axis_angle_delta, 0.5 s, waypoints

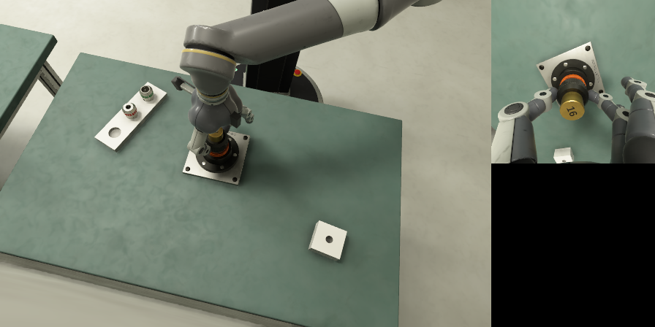R 577 -197 98, 0 -1 -100, -81 58 0, 51, tips 0 -39 176, 30 94 176, 0 35 178, -30 95 176. Camera 934 -148 765, -40 3 -92, -2 100 5

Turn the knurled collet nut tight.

position: 0.0 0.1 0.0; rotation: 0.01 0.01 -1.00 41.2; gripper: 3.6; thumb: 0.0 1.4 -0.3; index: 0.0 0.0 0.0; middle: 0.0 -2.1 -0.5; ring: 0.0 0.0 0.0
